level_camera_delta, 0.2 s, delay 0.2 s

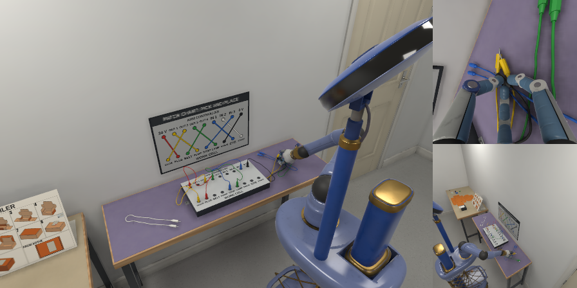R 356 1137 1438, -35 69 64, 33 72 -61, 9, tips 0 -11 146, 12 7 146, -12 6 145. Base. Camera 1157, -3 57 82, 100 6 0

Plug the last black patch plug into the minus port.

R499463502500500500491t500503498i493496497m506497497 B500500500
